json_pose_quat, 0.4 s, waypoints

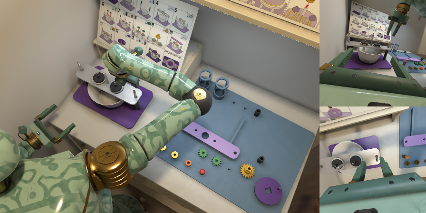R 416 -359 1046, 13 -12 -98, -71 -70 -1, 40. L 390 -64 979, 48 -88 4, -88 -48 -1, 110. Base. Camera -190 -333 2025, 43 -9 -90, -29 -96 -4
{"right": {"position": [0.416, -0.359, 1.046], "rotation": [0.031, 0.919, -0.383, 0.085], "gripper": 0.040}, "left": {"position": [0.390, -0.064, 0.979], "rotation": [0.366, 0.594, -0.356, 0.622], "gripper": 0.110}, "base": [0.000, 0.000, 0.000]}

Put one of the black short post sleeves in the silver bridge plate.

{"right": {"position": [0.315, -0.465, 1.023], "rotation": [0.045, 0.923, -0.366, 0.108]}, "left": {"position": [0.391, -0.064, 0.979], "rotation": [0.366, 0.594, -0.355, 0.622]}}
